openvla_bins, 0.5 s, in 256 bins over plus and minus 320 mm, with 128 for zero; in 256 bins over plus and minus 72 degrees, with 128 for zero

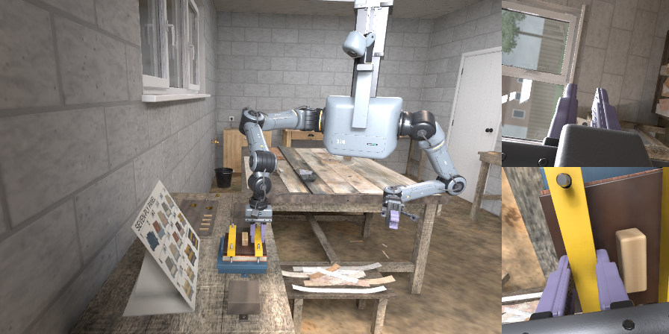R 24 261 1091, -3 97 24, -100 -2 -3, 26. L 540 210 1125, -39 22 -89, -3 97 25, 20. Base. Camera 597, 3 -97 -24

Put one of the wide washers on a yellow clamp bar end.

128 126 128 128 128 128 97 128 128 128 128 128 128 54 128 128 128
